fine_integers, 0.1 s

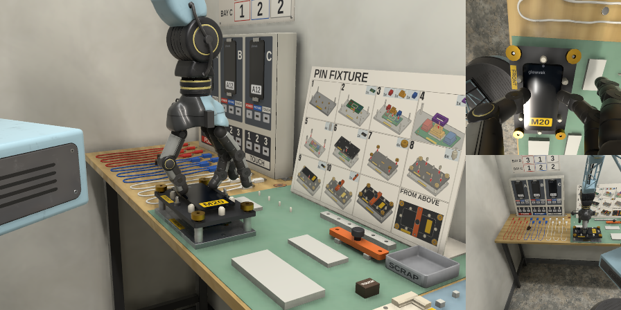R 583 38 81, 0 0 -100, 87 -50 1, 46, tips 0 -35 176, 30 98 176, 0 34 178, -30 95 176. Base. Camera -136 -481 350, 83 51 -23, 52 -85 0
58307,3796,8111,27124,15760,47,4559,0,-3478,17555,3034,9753,17566,0,3411,17797,-3035,9498,17604,0,0,0

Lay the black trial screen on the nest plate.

58315,3808,7498,27125,15756,51,3075,0,-2607,17291,3034,9691,17606,0,1995,17415,-3034,9460,17621,-1,1,0
